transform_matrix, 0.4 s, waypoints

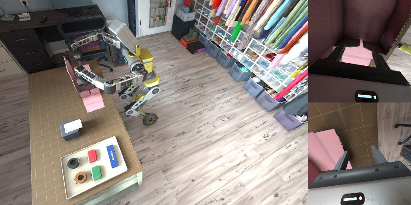R 509 -365 45, 0 -1 -100, 5 -100 1, 66. L 490 80 91, 1 0 -100, -100 -2 -1, 80. Base. Camera 389 1099 1104, -29 -53 -80, -91 41 6
right matrix: 0.999 0.047 0.000 0.509 0.047 -0.999 -0.008 -0.365 0.000 0.008 -1.000 0.045; gripper: 0.066
left matrix: 0.024 -1.000 0.010 0.490 -1.000 -0.024 0.001 0.080 0.000 -0.010 -1.000 0.091; gripper: 0.080
base: 0.000 0.000 0.000

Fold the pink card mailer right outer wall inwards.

right matrix: 0.998 0.055 0.000 0.507 0.055 -0.996 0.068 -0.323 0.004 -0.068 -0.998 0.071; gripper: 0.067
left matrix: 0.022 -1.000 0.005 0.488 -1.000 -0.022 0.001 0.081 -0.001 -0.005 -1.000 0.079; gripper: 0.081
